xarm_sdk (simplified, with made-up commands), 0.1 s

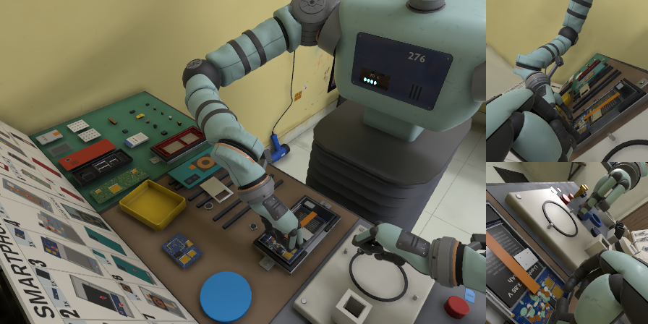R 491 6 33, 0 3 -100, 0 100 3, 3, tips 15 28 90, 15 51 92, 5 37 62. L 437 134 80, 2 -44 -90, -16 88 -44, 0, tips 18 -37 67, 15 -40 105, 5 -37 62. Base. Camera 804 197 537, -56 -52 -64, -69 73 1
right.set_servo_cartesian([491.0, 6.4, 33.3, 178.3, -0.1, 179.8])
right.set_gripper_position(35)
right.move_thumb(14.7, 27.9, 90.0)
right.move_index(15.3, 51.1, 91.7)
right.move_middle(5.1, 36.6, 62.5)
left.set_servo_cartesian([437.1, 134.4, 80.2, -153.9, -2.8, -171.4])
left.set_gripper_position(0)
left.move_thumb(17.8, -36.8, 67.5)
left.move_index(14.6, -40.2, 104.6)
left.move_middle(5.3, -36.9, 62.5)
base.move(0.0, 0.0, 0.0)

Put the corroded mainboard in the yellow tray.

right.set_servo_cartesian([491.1, 6.6, 24.2, 178.3, -0.1, 179.8])
right.set_gripper_position(28)
right.move_thumb(14.4, 28.1, 89.5)
right.move_index(15.3, 51.2, 91.8)
right.move_middle(5.1, 36.6, 62.6)
left.set_servo_cartesian([437.1, 134.6, 80.2, -153.9, -2.8, -171.4])
left.move_thumb(17.8, -36.9, 67.4)
left.move_index(14.0, -39.9, 104.5)
left.move_middle(5.3, -36.8, 62.7)
base.move(0.1, 0.1, 0.0)
